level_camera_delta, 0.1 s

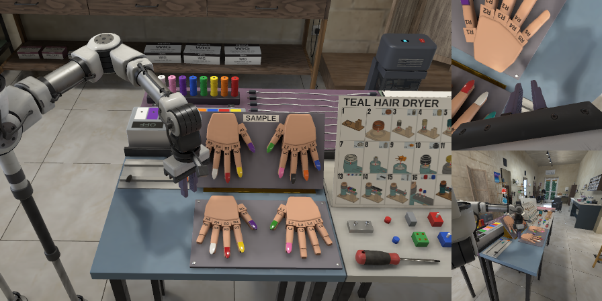R -85 741 731, 0 100 0, -73 0 -69, 18. Base. Camera 1665, 1 64 77, 100 -2 0

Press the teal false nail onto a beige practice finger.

R475501556500460500500 B500500500
